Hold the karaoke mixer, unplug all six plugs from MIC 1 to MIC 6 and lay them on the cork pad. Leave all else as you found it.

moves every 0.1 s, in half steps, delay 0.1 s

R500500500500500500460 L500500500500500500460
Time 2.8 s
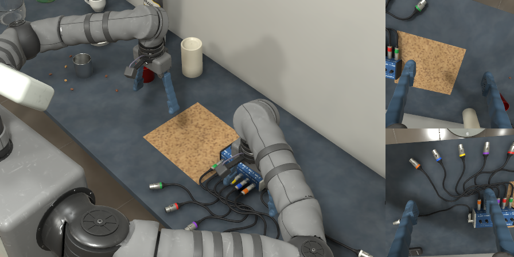C546 R527801488500600500427500568124e543744406 L467799572500600500427500568124e385749577

R502504513503488505460 L513508494498500497460
R503510537509472511460 L532520483492502491460
R508518562516452516500 L558536468487504484500
R508524581523440521500 L579550457483504478460
R510528590529432522460 L594560449479504473460
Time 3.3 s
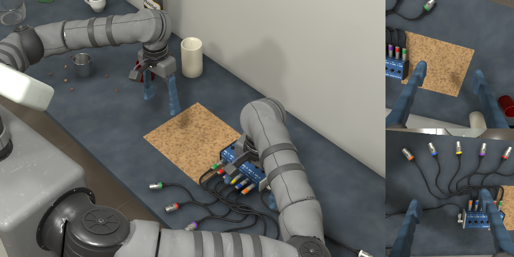C546 R528803498489599507412487545076e542749410 L476805566508599492428511569068e388755575

R509528593533428521460 L603564446479504468460e535588455
R510530594537428516460 L603566446478506467461e534590451
R512528593541430514474 L599566446479506468500e532586447
R510530594542432513500 L588564451480504470500
R510528594547432512500 L575562457484502472500
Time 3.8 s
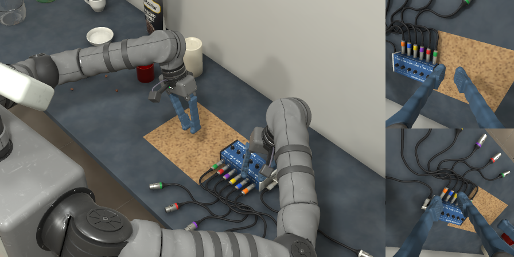C546 R530809517469593522405470491028e538762420 L496818555527593476436536567018e396771565

R507528594550434510500 L557558467487502477500
R507528594552436506500 L538552474491502482500
R507532594554438505500 L523538484
R505534593557440503500
R498536588556444501500 L503508498
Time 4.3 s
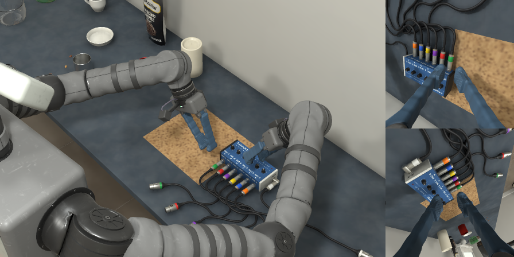C546 R532815534452581534420476444028e529771436 L503827551535589470440546566018e398780559

R492538578555450499500
R482538563547460498500
R476536543537472497500
R479526526525484498500 L500500500
R487516513513492498500
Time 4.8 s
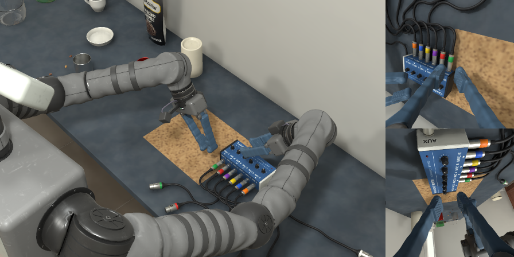C546 R528823547441568543440498420028e521775449 L503827551536589471440546566018e398780559

hold
hold
hold
R500502500 L502504499
R498516501 L506520494
R496532505501502497500 L511538491
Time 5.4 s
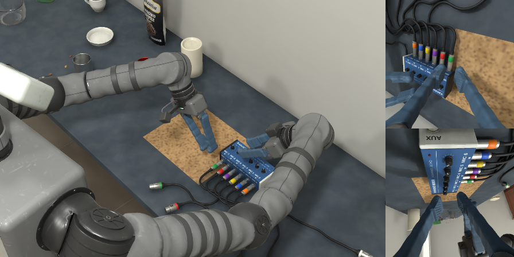C546 R528824547441568543441500419028e521775449 L503828551536589471440546566018e398780559

R496542505 L513546487
R498542504 L512542489499500498500
R498534501 L509528492
R500526500
hold
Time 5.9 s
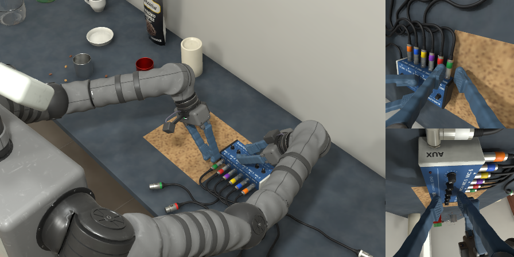C546 R527831548442568544440501420028e518777451 L505835549536588470441547566018e399783555

hold
hold
R498526497 L506516494
R496540493 L514528488501500502500
R496542493 L516538484
R496544493497500499500 L516534487
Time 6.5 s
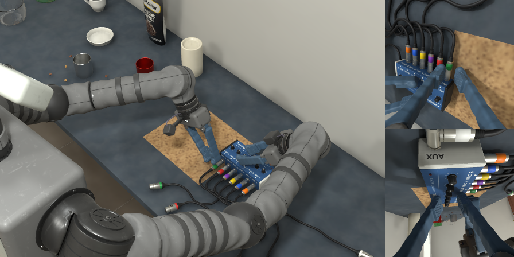C546 R527831548441568545440501420028e518777451 L506838547536588470441546566018e401784554

L509526492
L507516496
hold
hold
L503506498500500500482
hold
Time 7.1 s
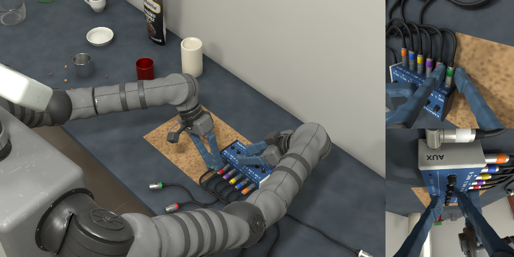C546 R527831548441567545440501420028e518777452 L508841546536589471440546566018e402785552

hold
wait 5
L499504498
L496504498
L493504493
L488504489
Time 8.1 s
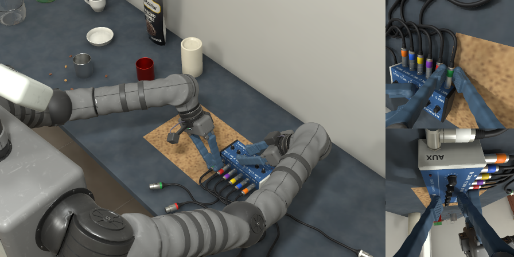C546 R527831548441567545440501420028e518777451 L508841546536589471441546566011e402785552

L483504485
L482504483498502501500
L480502484
L479502483
L479500483496502505500
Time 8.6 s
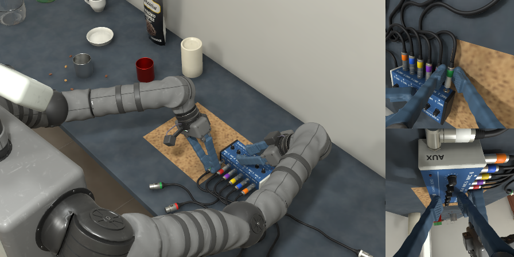C546 R527831548441567545440501420028e518777451 L504841543536589471441546566012e398787553

L477500484494502506500
L483500489494502506500
hold
hold
hold
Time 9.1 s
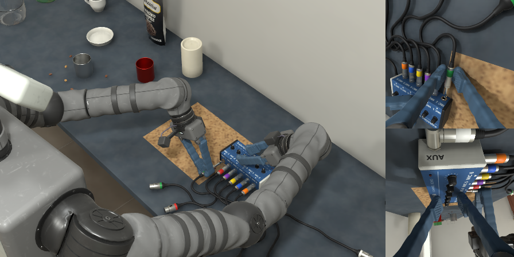C546 R527831548441567545440501420028e518777451 L501841541533589468440546566011e397787554

hold
hold
L504502502
L504504502
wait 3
L496486498
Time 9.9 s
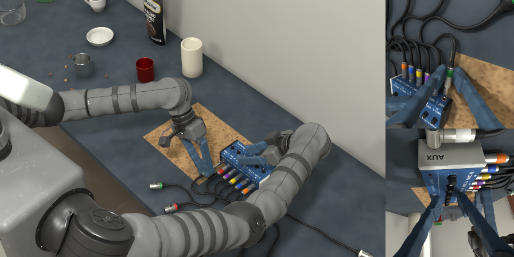C546 R527831548441567545440501420028e518777451 L501841541533589468440546566011e397787553

L486468497501498502500
L469460518506490508500
L453466546507482514500
L443478574511474519500
L442490589511472519500
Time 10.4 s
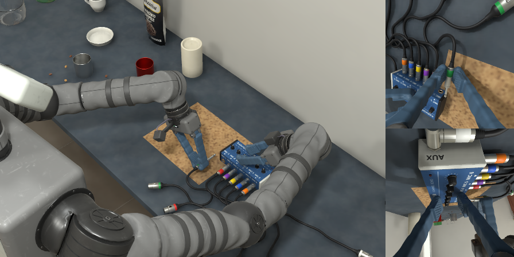C546 R527831548441567545440501420028e518777451 L493835548530592476430538561011e392783559

L444498595512472521500e470476530
L443502598513472520500
L443502598515470519500
L443502598516470516500
L445504594516470516500
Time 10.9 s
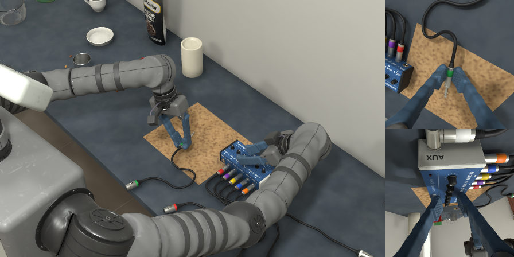C546 R527831548441567545440501420028e518777451 L482835566522597490416524549011e385778565

L448512588514472514500
L460526570513474513500
L472538552511478509500
L487542528507486507500
L494538513505492504512
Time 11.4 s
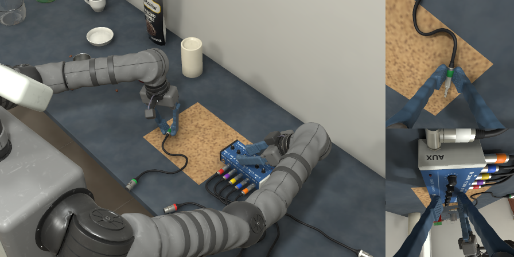C546 R527831548441567545440501420028e518777451 L474840580514599501407513534011e382777567

L499526506
hold
L503506501
hold
hold
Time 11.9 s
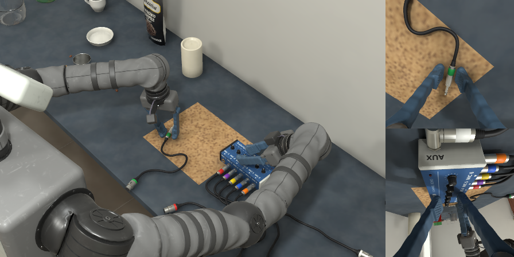C546 R527831548441567545440501420028e518777451 L474842580514599502407512534024e383778566

hold
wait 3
L495508503498504516500
L492510506496508529477
L492510506496508529500
hold
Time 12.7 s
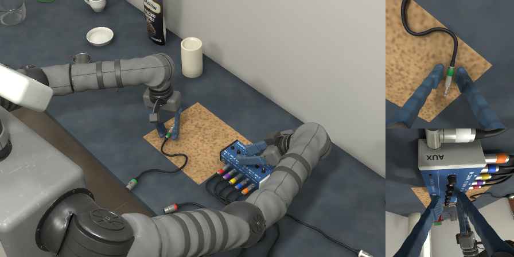C546 R527831548441567545440501420028e518777452 L473843580503600500407502537020e389776565

hold
hold
hold
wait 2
L503488505
L509474511500502500500
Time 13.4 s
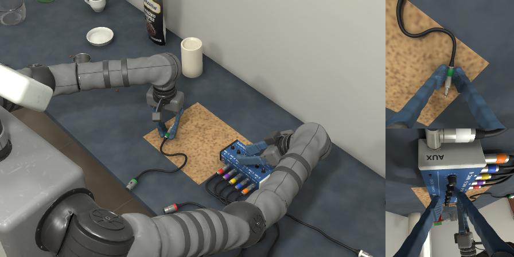C546 R527831548441567545440501420028e518777451 L473843580500600500407500537011e391775565

L527468530500510500500
L545474549498518501500
L561486565498524501500
L563496569500526500500
L557508563502524499500
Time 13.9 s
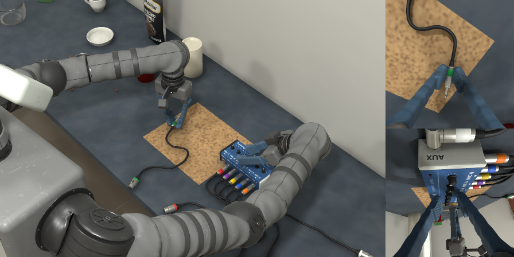C546 R527831548441567545440501420028e518777451 L482838591499600499413500550011e403769563

L546518551503522498500
L529526533
L515530519504508499511
L506522508
L505514504502502499500
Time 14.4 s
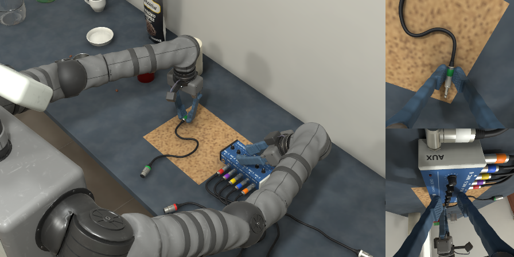C546 R527831548441567545440501420028e518777451 L487843596500600500418500557011e414766558

hold
L502504503
hold
hold
hold
L501478502497502499500
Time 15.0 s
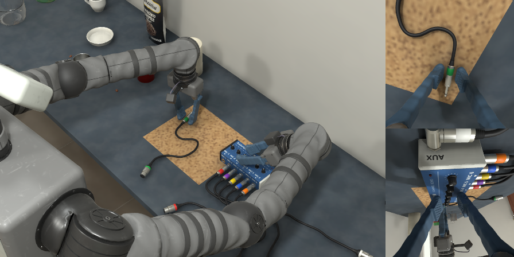C546 R527831548441567545440501420028e518777451 L487843596500600500418500557023e413766558

L503454498495502496495
L513432477492506491500
L524434450487508484500
L536452421485512481500
L545476398484512479500
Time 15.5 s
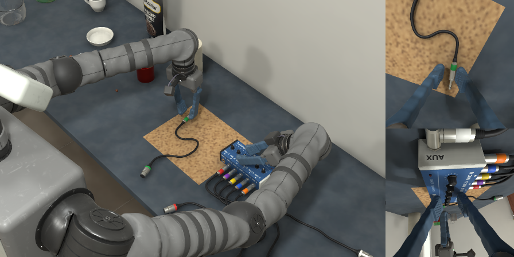C546 R527831548441567545440501420028e518777451 L489833591506600496420508560018e407766562

L550494385481512479500
L553502381483512478500
L554502382483512478500
L553502381483512478500
L554504382483512478500
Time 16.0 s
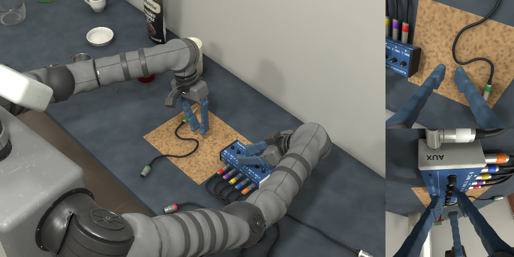C546 R527831548441567545440501420028e518777452 L499831567521597484428526564018e404774559

L551508386484512477500
L550522402486510478500
L543536421488508479500
L534548443490506485500
L528552462
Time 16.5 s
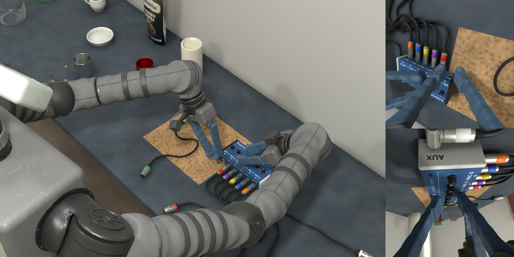C546 R527831548441567545440501420028e518777451 L509835545534590472439544566018e405783553

L520546479497502495500
L516536487
L507524493
L505514497
hold
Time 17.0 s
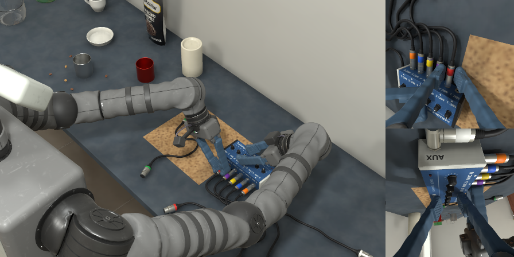C546 R527831548441567545440501420028e518777452 L512841542536588471441546566017e406786549

hold
L503508498500500500483
hold
hold
hold
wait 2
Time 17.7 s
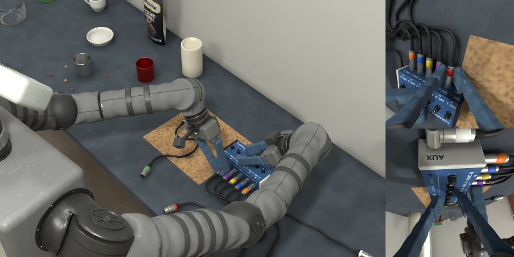C546 R527831548441567545440501420028e518777452 L512841542536588471441546566011e406786549

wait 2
L499506498
L496504498
L492504496
L489504491
L484506487
L482504483
L479504483
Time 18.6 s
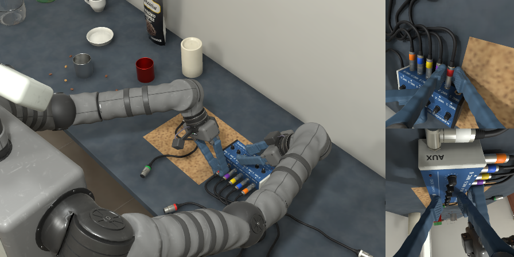C546 R527831548441567545440501420028e518777451 L511841541537588471441546566012e404787550

L476502482498500504500
L476502482496502505500
L477500484494504506500
L483502489494504506500
hold
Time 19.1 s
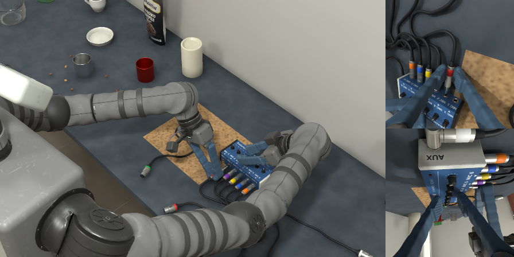C546 R527831548441567545440501420028e518777451 L506841537535589469441546566011e401788551

hold
hold
hold
L498482501
L492464503501498502500
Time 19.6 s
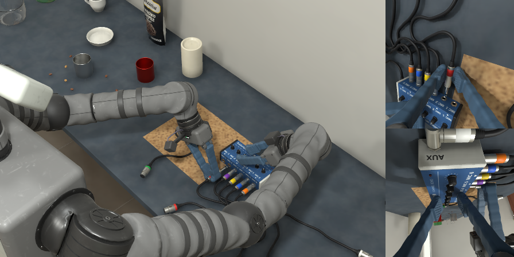C546 R527831548441567545440501420028e518777452 L505841536533589468440546566011e401788551

L476454521504494507500
L459460547508492512500
L452474575510488515500
L454490593512488514500
L466498604512488514500
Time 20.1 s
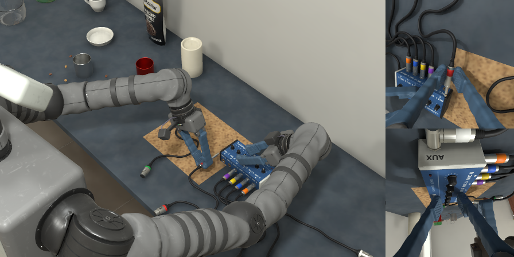C546 R527831548441567545440501420028e518777451 L498834546529592475434538564011e396783558

L476502612513486516500
L486502615514486514500
L488502616514486514500
L490500615515486512500
L490502615515486512500
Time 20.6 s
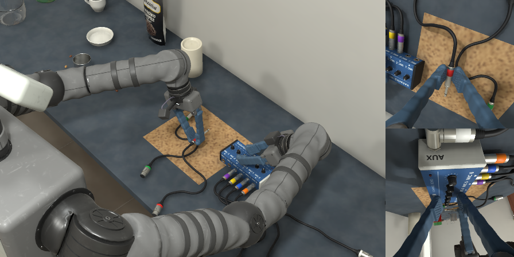C546 R527831548441567545440501420028e518777451 L494834569522597486424526560011e398775562

L492506611515486512500
L494514603515486512500
L495530578514488510500
L497542553513490508500
L499548527
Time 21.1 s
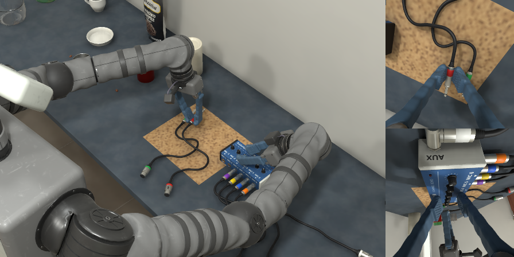C546 R527831548441567545440501420028e518777451 L492838589515599498417513555011e404770562

L502542513505496504512
L502530506503498501500
L501516502
hold
hold
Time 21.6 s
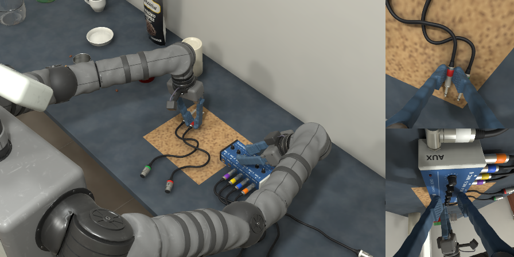C546 R527831548441567545440501420028e518777452 L492842590514599499417512554023e405772560

hold
hold
hold
hold
L501480502497502499500
L503456498496504498494
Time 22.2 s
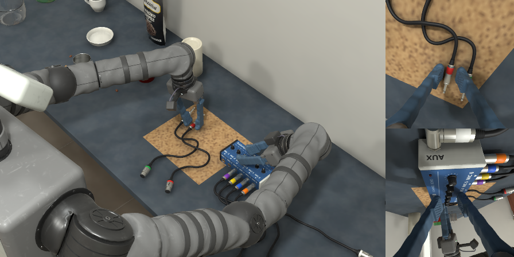C546 R527831548441567545440501420028e518777452 L492842590514599500417512554024e405772560

L513436479494506494500
L523436451489510491500
L536454421487512487500
L544476401484516487500
L548494388486516486500
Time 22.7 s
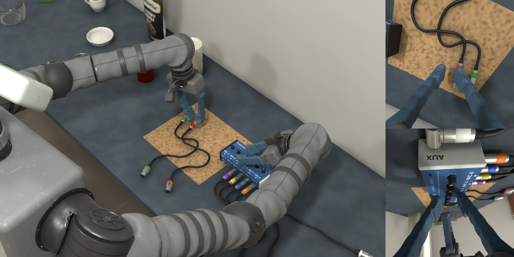C546 R527831548441567545440501420028e518777452 L496831581520598493421520558018e403771562

L550500385486516486500
L550502385486514486500
L550504385486514486500
L550506387484514484500
L550510392486514483500
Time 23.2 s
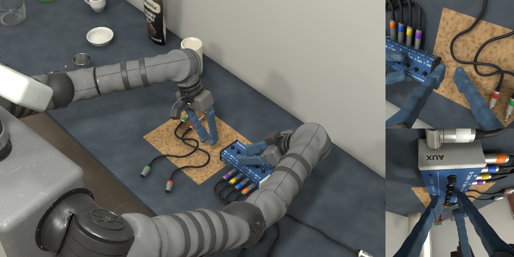C546 R527831548441567545440501420028e518777452 L506831557529594481430534563018e405777557

L544524408487514484500
L543536423489512488500
L532548447493508490500
L527550465496504493500
L518544481
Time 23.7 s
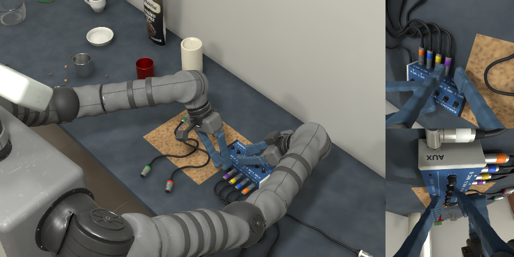C546 R527831548441567545440501420028e518777452 L514836540535589472439545566018e409784549

L514534488
L508524494
hold
L503508498500500500483
hold
